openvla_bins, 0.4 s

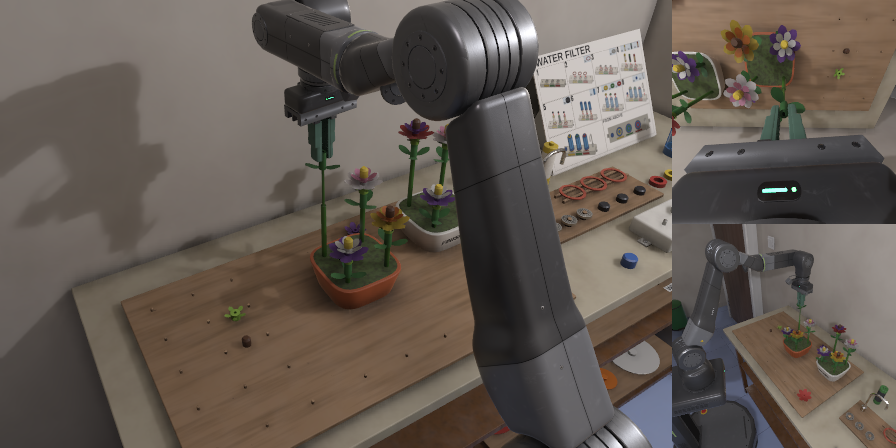R -24 -123 969, 0 80 61, -80 36 -48, 11. Base. Camera 794, 0 -80 -60

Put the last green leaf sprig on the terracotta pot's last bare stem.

128 132 131 128 128 128 23 128 128 128
